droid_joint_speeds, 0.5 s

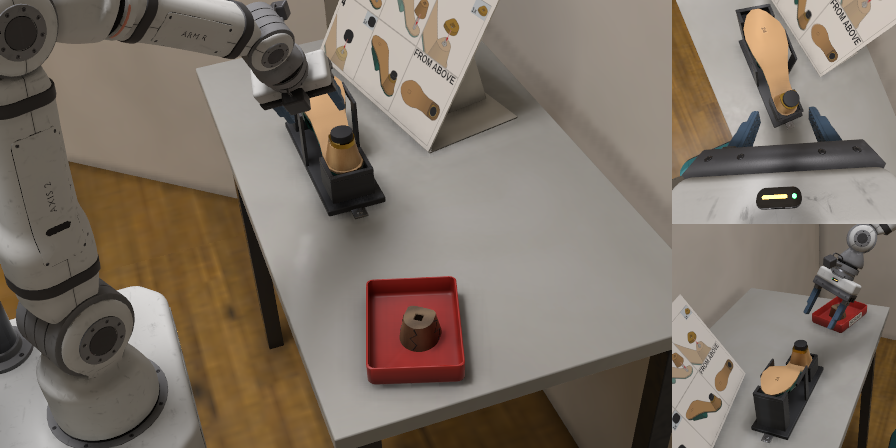R joints -29 -1 124 24 27 116, 458 268 198, 36 41 -84, 92 -32 24, 70. Torso joints 407. Camera 196 -874 957, 18 74 -65, 95 -30 -9

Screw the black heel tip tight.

done
